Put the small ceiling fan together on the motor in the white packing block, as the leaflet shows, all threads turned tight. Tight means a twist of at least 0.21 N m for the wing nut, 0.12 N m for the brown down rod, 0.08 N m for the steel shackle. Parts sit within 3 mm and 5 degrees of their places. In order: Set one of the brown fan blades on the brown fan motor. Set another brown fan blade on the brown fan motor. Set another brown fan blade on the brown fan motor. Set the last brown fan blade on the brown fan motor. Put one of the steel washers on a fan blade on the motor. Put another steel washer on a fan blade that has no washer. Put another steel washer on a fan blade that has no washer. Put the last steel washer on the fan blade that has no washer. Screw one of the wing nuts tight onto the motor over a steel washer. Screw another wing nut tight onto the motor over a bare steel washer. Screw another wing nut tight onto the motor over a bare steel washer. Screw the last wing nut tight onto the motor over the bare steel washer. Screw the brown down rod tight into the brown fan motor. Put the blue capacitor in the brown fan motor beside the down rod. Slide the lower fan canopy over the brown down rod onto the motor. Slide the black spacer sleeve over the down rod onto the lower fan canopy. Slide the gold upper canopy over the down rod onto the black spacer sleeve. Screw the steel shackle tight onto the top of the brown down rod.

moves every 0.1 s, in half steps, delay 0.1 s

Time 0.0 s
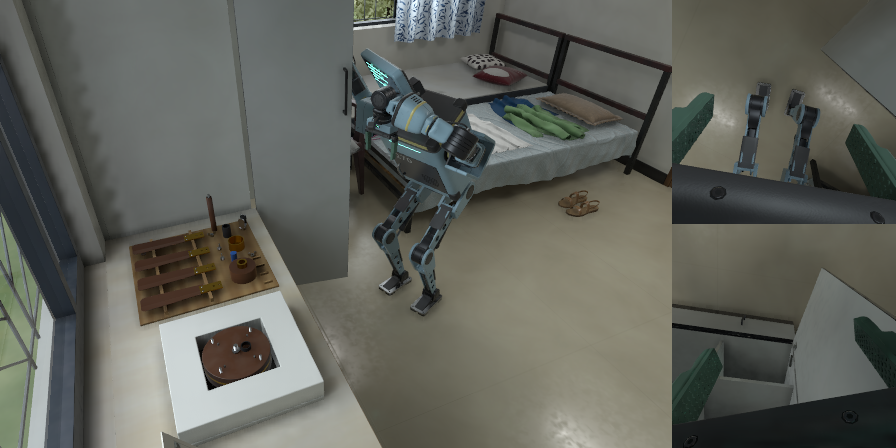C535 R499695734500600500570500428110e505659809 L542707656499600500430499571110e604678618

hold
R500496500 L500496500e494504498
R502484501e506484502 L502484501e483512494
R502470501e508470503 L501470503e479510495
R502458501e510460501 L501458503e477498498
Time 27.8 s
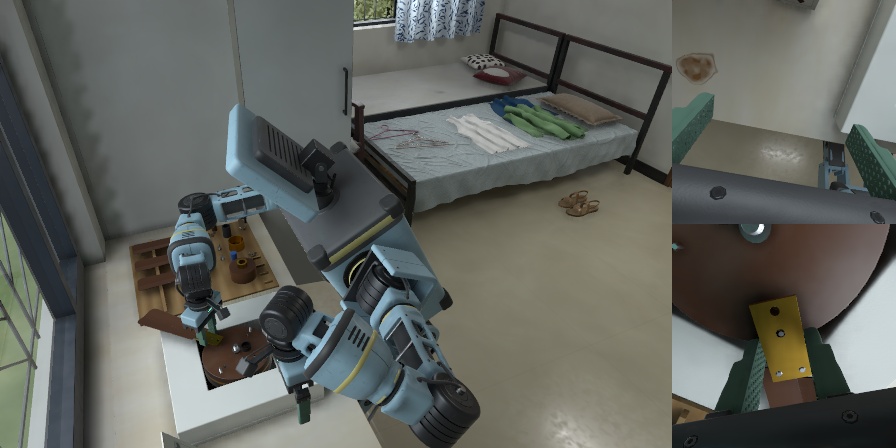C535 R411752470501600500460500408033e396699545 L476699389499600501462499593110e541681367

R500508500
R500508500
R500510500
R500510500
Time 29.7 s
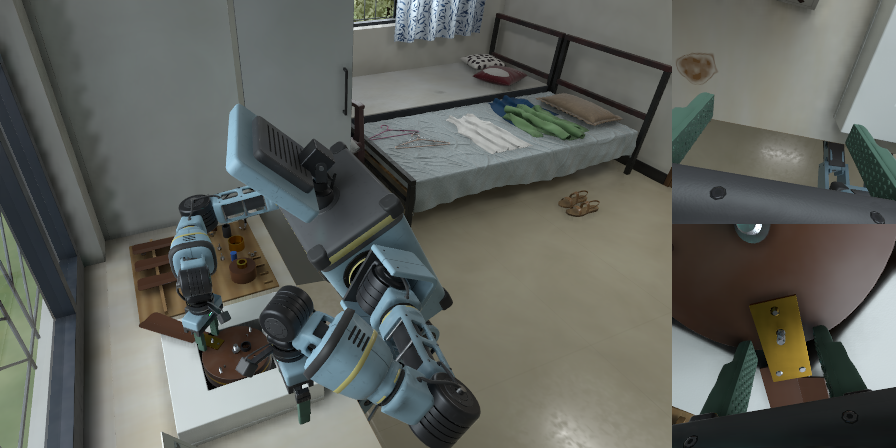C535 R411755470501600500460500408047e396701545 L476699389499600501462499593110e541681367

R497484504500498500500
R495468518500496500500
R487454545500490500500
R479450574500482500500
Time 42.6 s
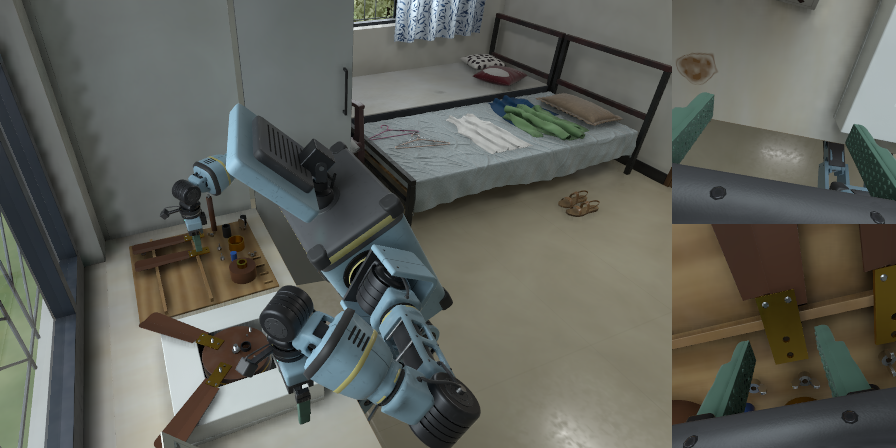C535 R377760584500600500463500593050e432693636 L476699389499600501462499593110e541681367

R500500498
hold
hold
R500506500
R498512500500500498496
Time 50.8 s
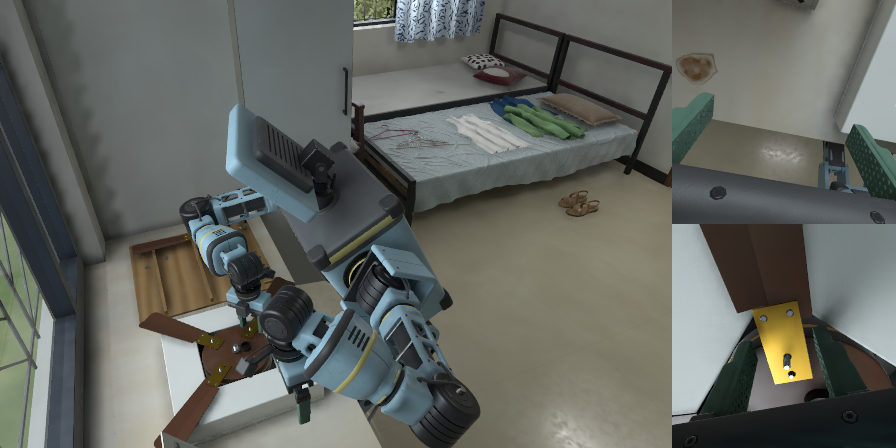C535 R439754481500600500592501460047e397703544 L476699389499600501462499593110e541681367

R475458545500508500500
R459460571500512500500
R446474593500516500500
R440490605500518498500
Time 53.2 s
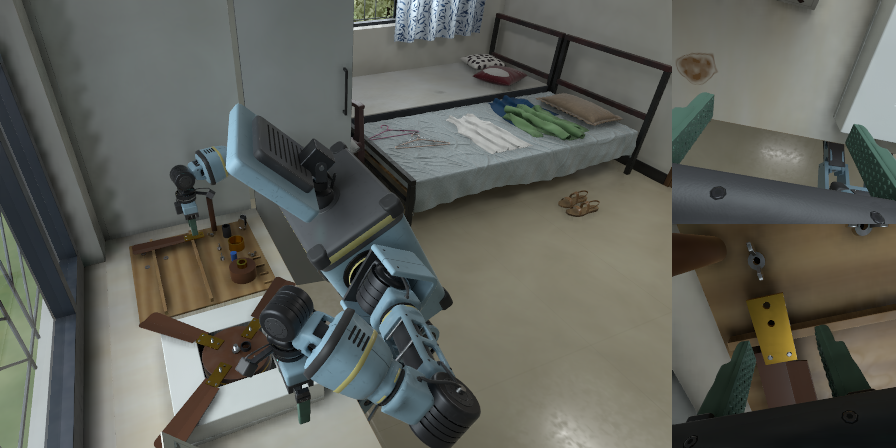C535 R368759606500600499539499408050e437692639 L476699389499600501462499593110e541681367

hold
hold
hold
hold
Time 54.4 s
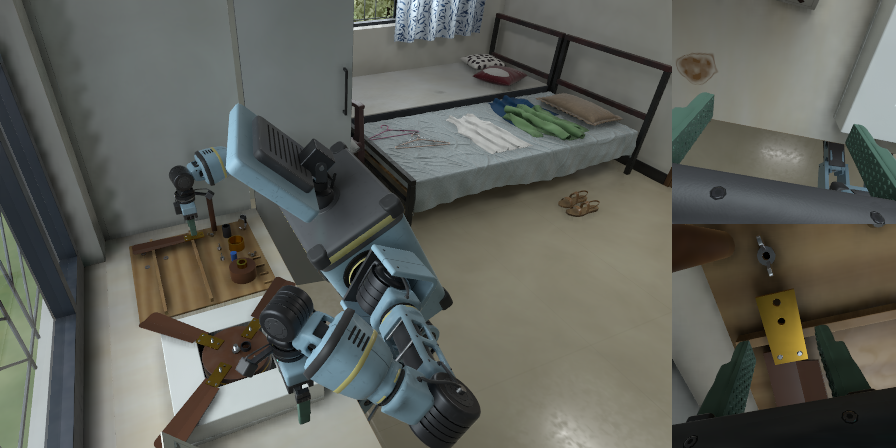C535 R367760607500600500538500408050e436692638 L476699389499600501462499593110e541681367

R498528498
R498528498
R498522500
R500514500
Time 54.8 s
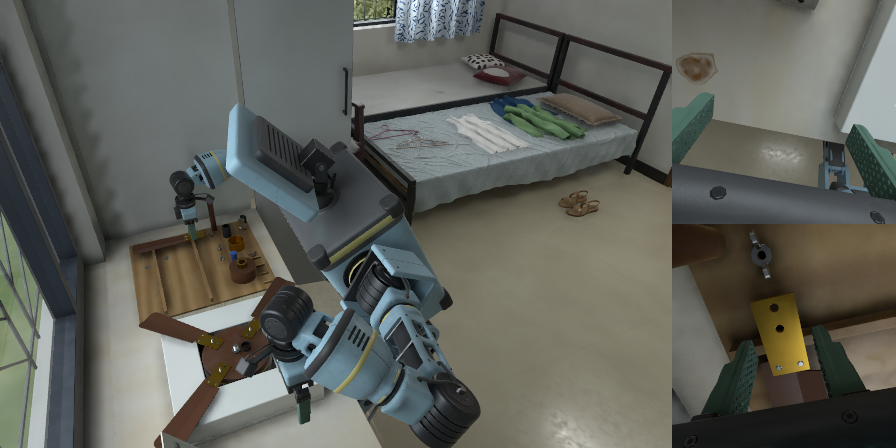C535 R367765607500600499538499407046e435693638 L476699389499600501462499593110e541681367

R500506500
R500504500
R500504500500500500473
hold
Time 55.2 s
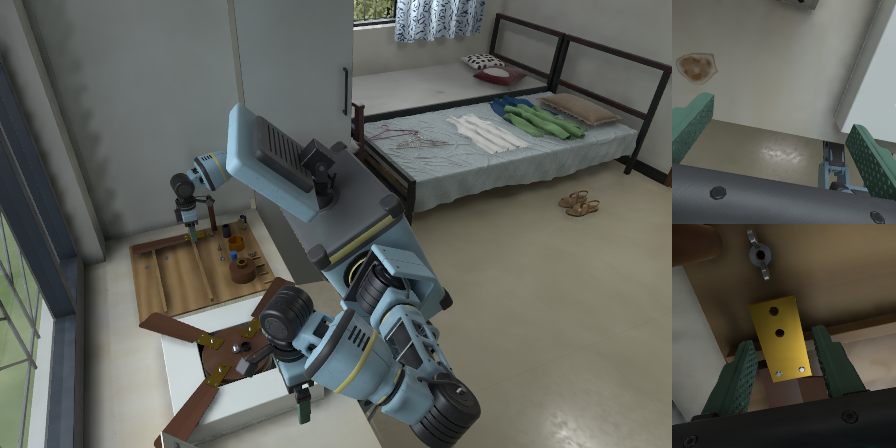C535 R367767607500600500537500407046e435694638 L476699389499600501462499593110e541681367

hold
hold
hold
hold
R506494489498496500500
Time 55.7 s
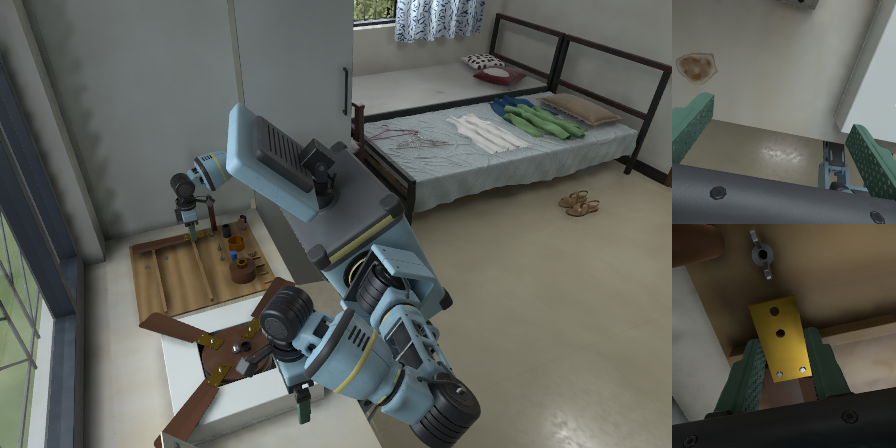C535 R367767608500600500537500407033e435694638 L476699389499600501462499593110e541681367

R513484478498490500500
R525472453500480500500
R539464429500470500500
R549464410500462500500
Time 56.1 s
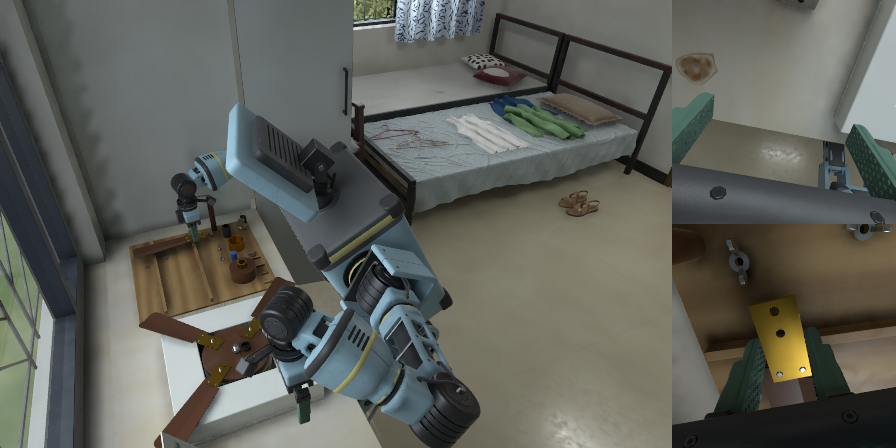C535 R371763600500600500547500412033e435693638 L476699389499600501462499593110e541681367

R557466401500456500500
R560468395500454500500
R558468395500454500500
R558468395500454498500
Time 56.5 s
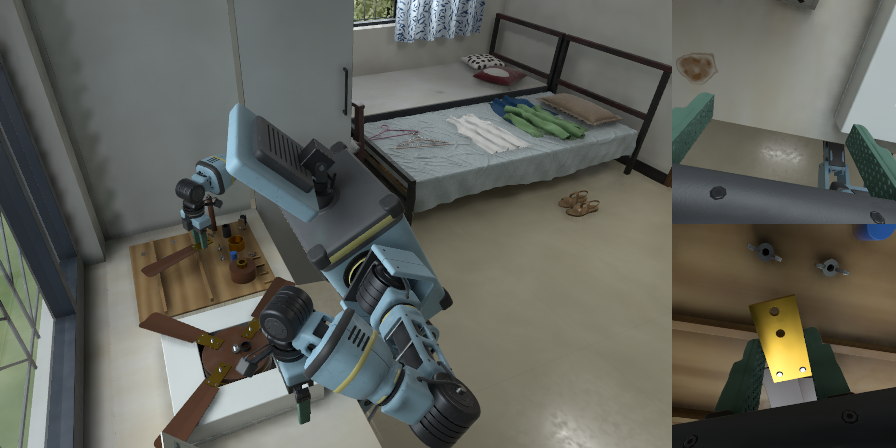C535 R383756578500600500574500432033e433693637 L476699389499600501462499593110e541681367

R557468397498454498500e451508465
R557468397498454500500
R558470395500454500500
R558476393500454500500
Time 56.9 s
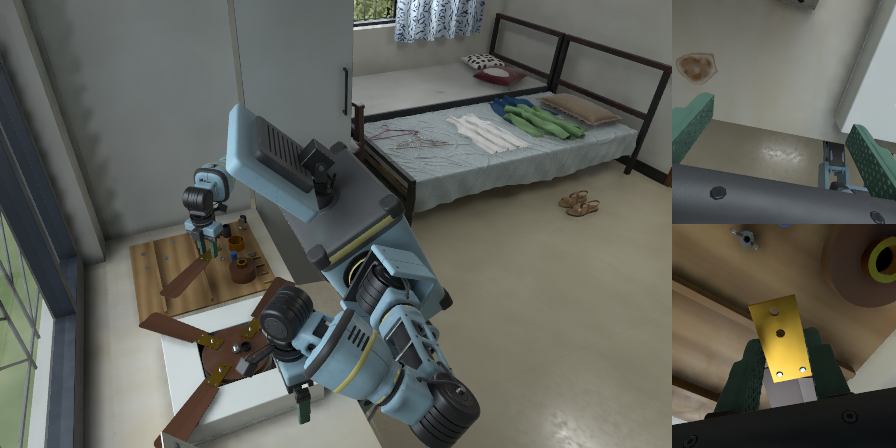C535 R396749555500600500593500462033e422696629 L476699389499600501462499593110e541681367

R558480393498454500500
R558484393498454500500
R558488393500454500500e433512391
R558490393500454500500e441506378
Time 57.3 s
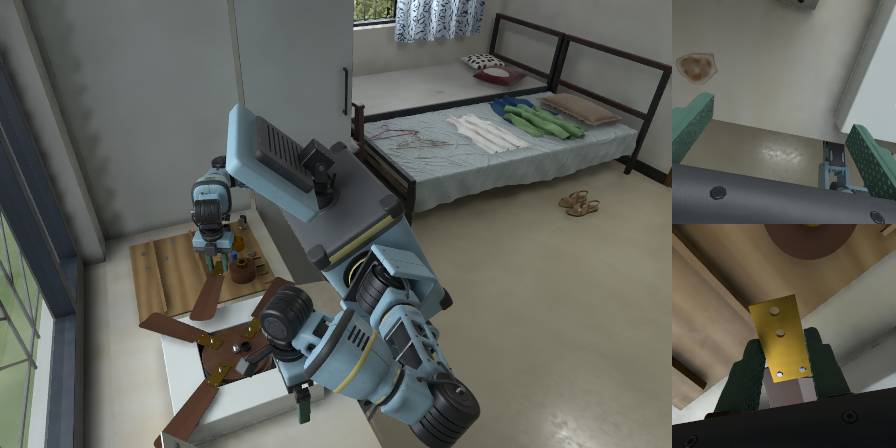C535 R408745531500600500600500496033e406700610 L476699389499600500462499593110e541681367

R560490393498452500500e452506372
R560494393498452500500e463504367
R560498393500454500500e471482368
R558500391500454500500e486474363
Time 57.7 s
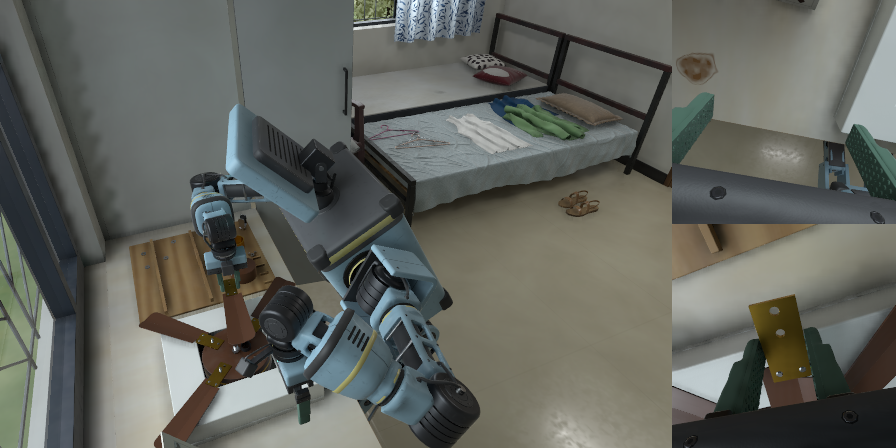C535 R422744507500600501595500532033e395701581 L476699389499600500462499593110e541681367

R558500391498452500500e499486368
R560500391498452498500
R560500391498454498500
R560502392498454500500
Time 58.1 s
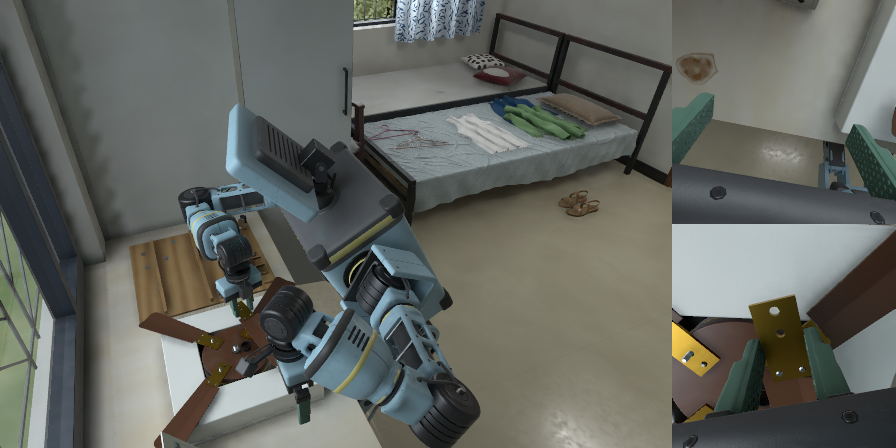C535 R435744483500600501577499564033e394698551 L476699389499600500462499593110e541681367

R558502391498454500500
R556502395498454500500
R552504406498458500500
R538510431498470500500e540492435
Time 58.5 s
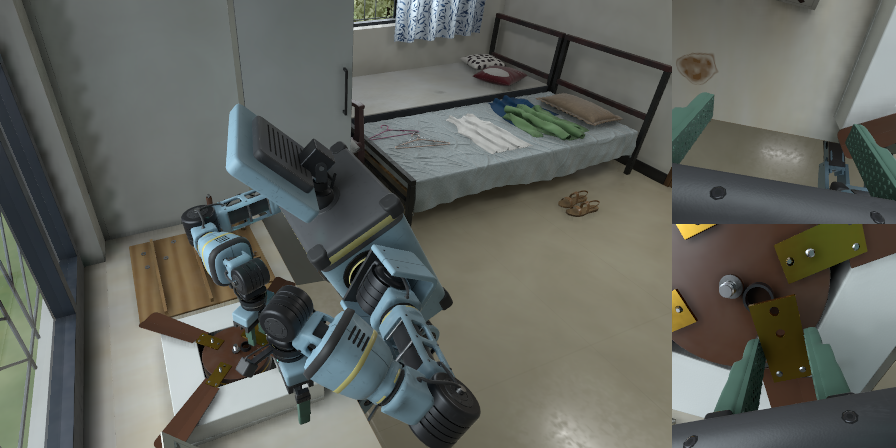C535 R447744460500600501551499586033e403698525 L476699389499600501462499593110e541681367

R522514457498482500500e526498463
R507512479498492498500
R501510494
hold
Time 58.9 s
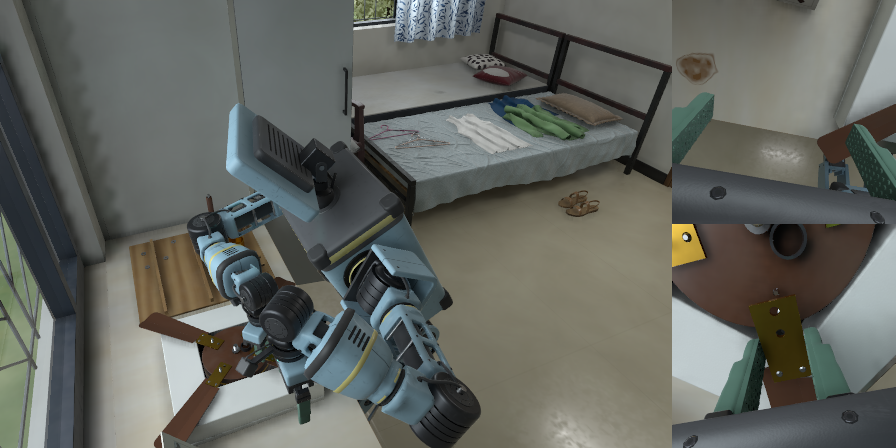C535 R452747452500600501540499592033e410697515 L476699389499600501462499593110e541681367

hold
hold
R498502502
R495504503
R493506503500502500500
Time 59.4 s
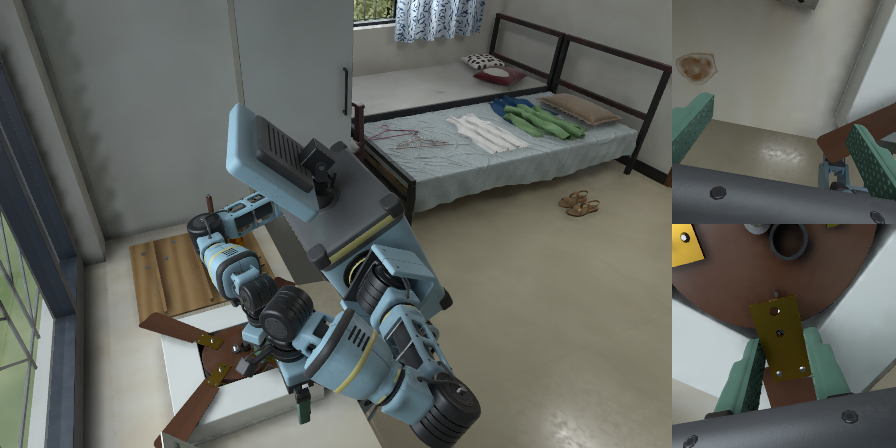C535 R452747452500600500540500592033e410698516 L476699389499600501462499593110e541681367

R495506503
R497506504
R498508502
R500508500
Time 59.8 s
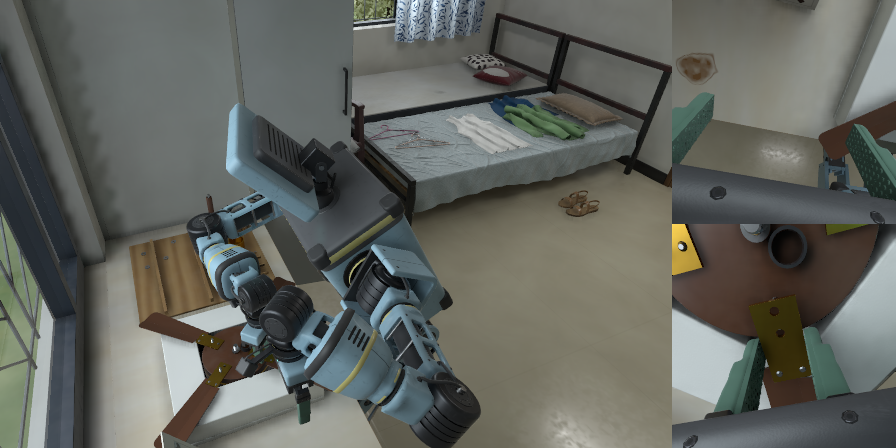C535 R451749453500600501541500591033e409699517 L476699389499600501462499593110e541681367

R500510500
R500510500
R500510500
R500508500
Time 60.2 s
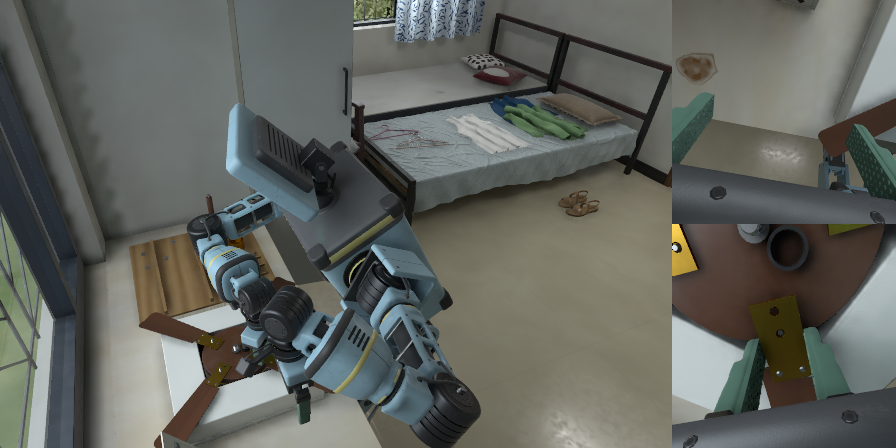C535 R451751453500600501541500591033e409700517 L476699389499600501462499593110e541681367

R500508500
R500510500
R500510500
R500510500
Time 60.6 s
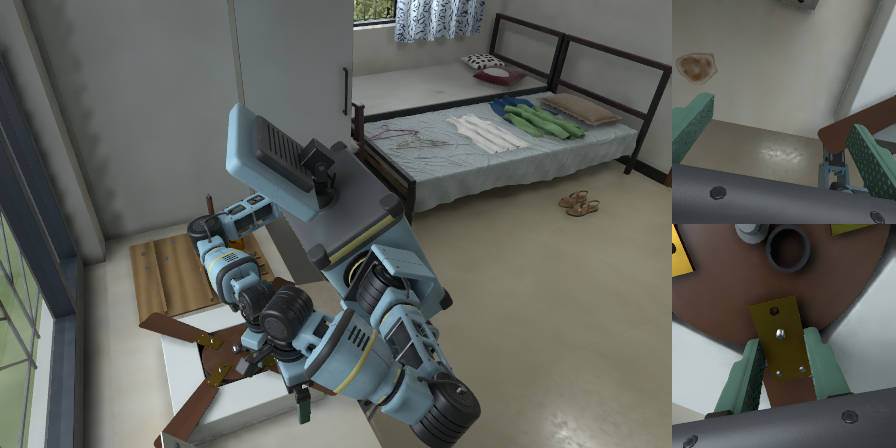C535 R451753453500600501541499591033e409701517 L476699389499600501462499593110e541681367

R500510500
R500508500
hold
R500500500500500500500
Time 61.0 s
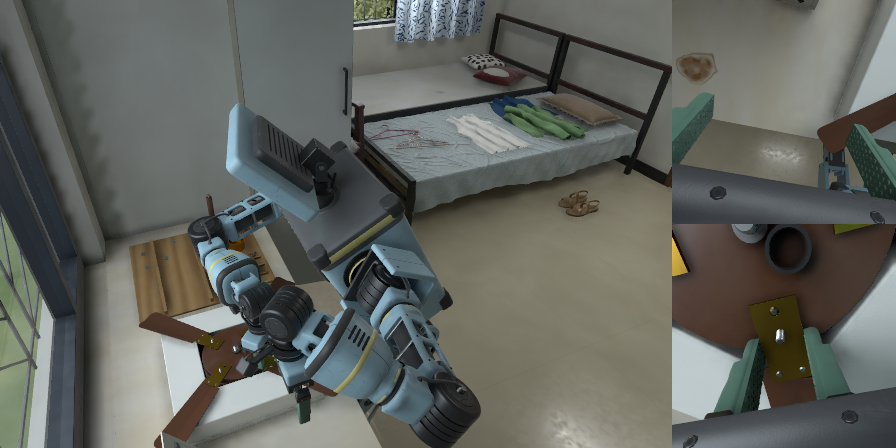C535 R451755453500600500541500591033e409702517 L476699389499600501462499593110e541681367

hold
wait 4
R500500500500500500514
hold
hold
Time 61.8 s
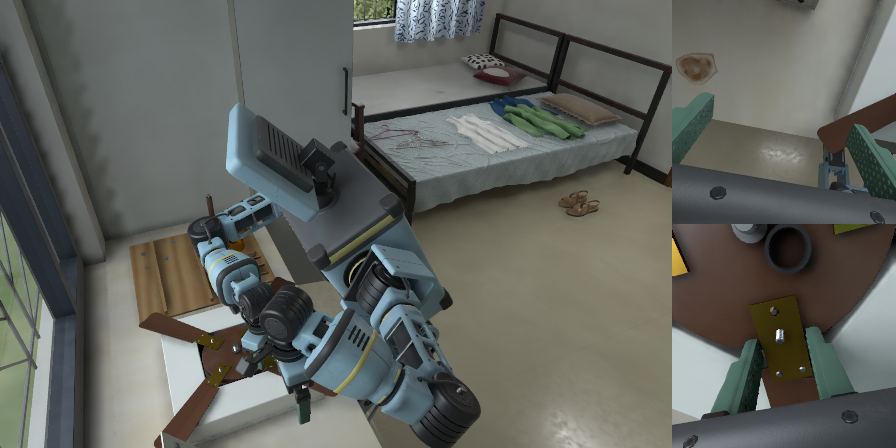C535 R451755453500600500541500591044e409702517 L476699389499600501462499593110e541681367

hold
R498494502
R493484509
R480470523
R463456547
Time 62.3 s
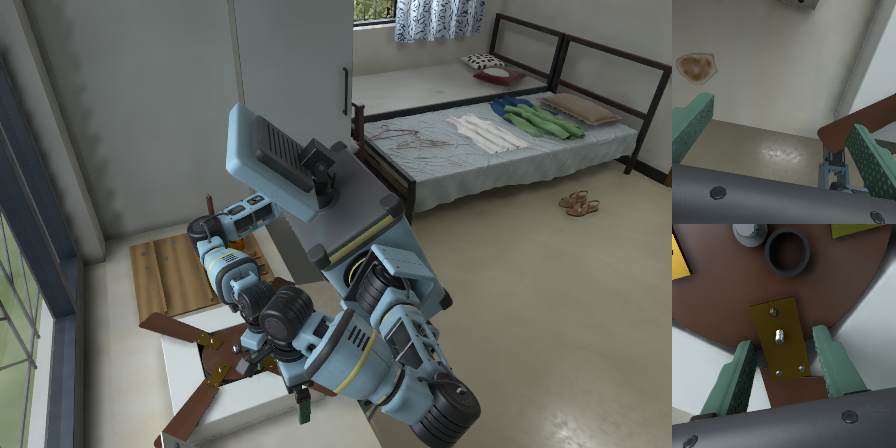C535 R450753454500600500541500591047e408701518 L476699389499600501462499593110e541681367

R443456571
R431468587
R424486594502500500497
R421502598
